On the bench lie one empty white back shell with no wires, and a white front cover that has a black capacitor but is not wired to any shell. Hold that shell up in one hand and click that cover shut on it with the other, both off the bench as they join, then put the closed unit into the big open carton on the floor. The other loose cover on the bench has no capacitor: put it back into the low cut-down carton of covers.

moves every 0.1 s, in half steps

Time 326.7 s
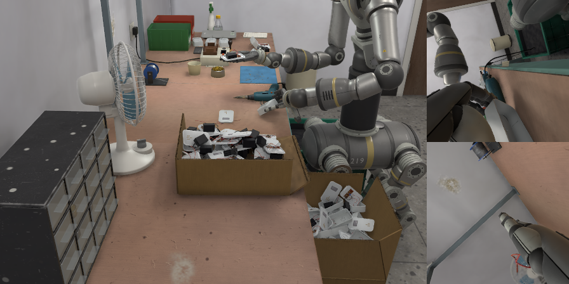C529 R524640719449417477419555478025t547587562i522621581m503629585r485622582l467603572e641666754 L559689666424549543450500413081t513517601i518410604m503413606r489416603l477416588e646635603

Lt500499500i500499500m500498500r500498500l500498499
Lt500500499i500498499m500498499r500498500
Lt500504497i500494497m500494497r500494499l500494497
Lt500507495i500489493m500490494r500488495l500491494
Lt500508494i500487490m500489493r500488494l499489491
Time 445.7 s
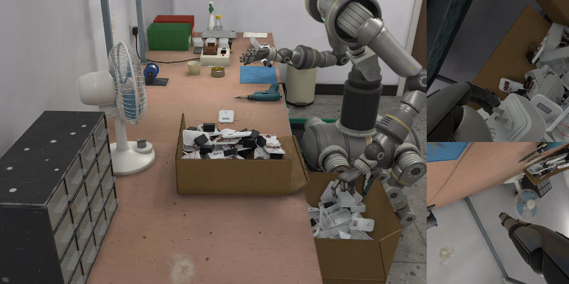C529 R536661759412464531462513408025t547587562i523622580m504629586r485622582l467603572e659678789 L624757603492596472598513516051t509495604i520431605m506431605r492464547l482465543e692656642

L517528482508482499500
L522536476508478499500
L524540476511478501500
L522536476508480499500
L517526482506484500500
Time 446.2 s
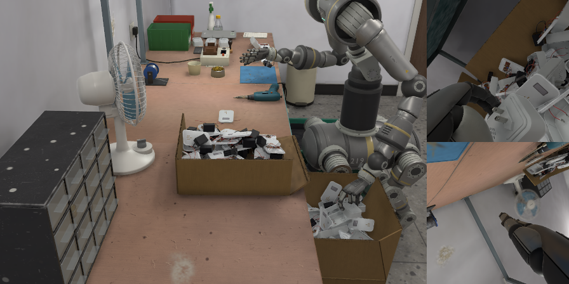C529 R536661759412464531462513408025t547587562i523622580m504629586r485622582l467603572e659678789 L630766597496598479593511535051t509495604i520431605m506431605r492464547l482465543e687661640

L510516493504490501500
L503506497502496499500
hold
L502500499
hold
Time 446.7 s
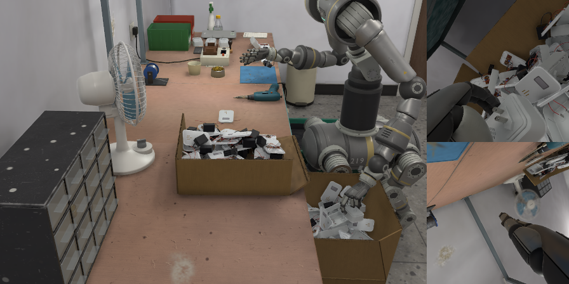C529 R536661759412464531462513408025t547587562i523622580m504629586r485622582l467603572e659678789 L631768596497598481591511540051t509495604i520431605m506431605r492464547l482465543e686662639

L500502500
L500506500
L500510500
L500510500
L500510500
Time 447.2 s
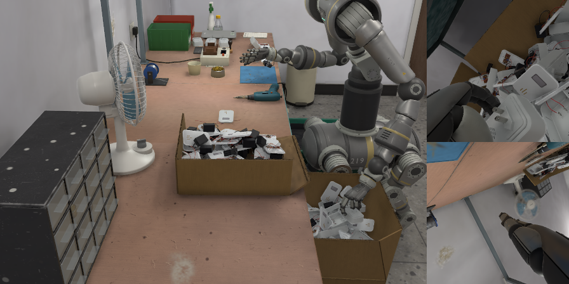C529 R536661759412464531462513408025t547587562i523622580m504629586r485622582l467603572e659678789 L631770596497598481591511540051t509495604i520431605m506431605r492464547l482465543e684663639

L500510500
L500510500
L500512500
L500512500
L500510500
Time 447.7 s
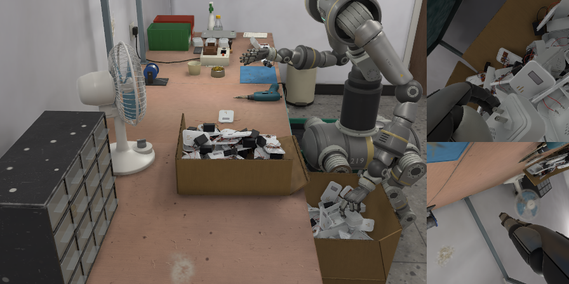C529 R536661759412464531462513408025t547587562i523622580m504629586r485622582l467603572e659678789 L631773596497598481591511540051t509495604i520431605m506431605r492464547l482465543e682665638

L500510500
L500512500
L500512500
L500510500
L500510500
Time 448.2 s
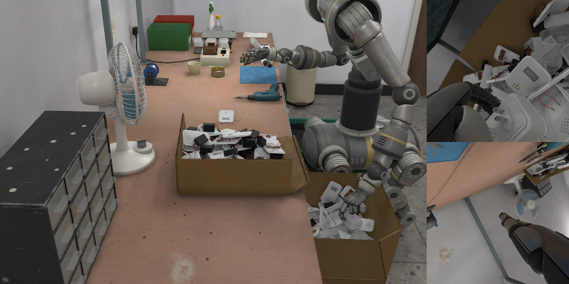C529 R536661759412464531462513408025t547587562i523622580m504629586r485622582l467603572e659678789 L631776596497598481591511540051t509495604i520431605m506431605r492464547l482465543e679666637

L500510500
L500510500
L500512500
L500512500
L500512500
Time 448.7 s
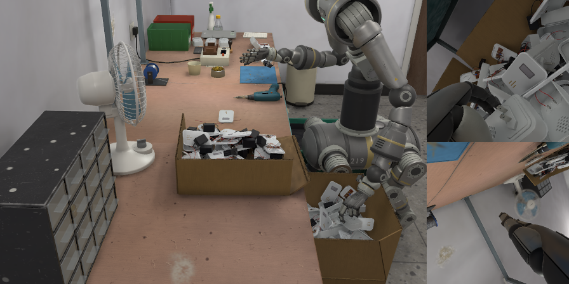C529 R536661759412464531462513408025t547587562i523622580m504629586r485622582l467603572e659678789 L631779596497598481591511540051t509495604i520431605m506431605r492464547l482465543e676668636

L500512500
L502498499
L503494501
hold
hold
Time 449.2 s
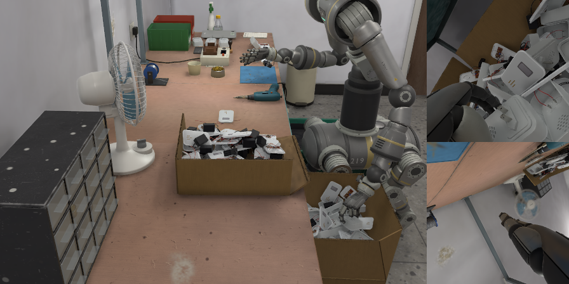C529 R536661759412465531462513408025t547587562i523622580m504629586r485622582l467603572e659678789 L631779596497598481591511540051t509495604i520431605m506431605r492464547l482465543e676668636

hold
hold
Lt500490500i499504500m500506499
Lt500498500i500501500m500501500
Lt500501500i500499500m500499500
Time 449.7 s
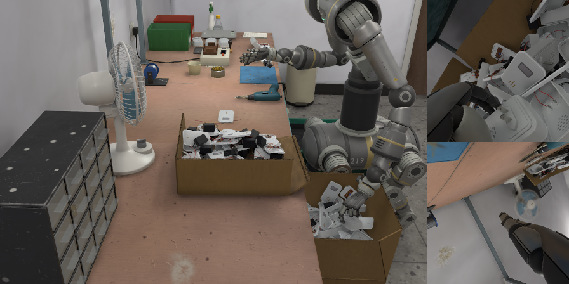C529 R536661759412464531462513408025t547587562i523622580m504629586r485622582l467603572e659678789 L631779596497598481591511540052t509496604i520431606m506431605r492464547l482465543e676668636

hold
Li500499500m500499500
Lt500501500i500499500m500499500
Lt500502500i500497500m500497500
Lt500502500m500498500
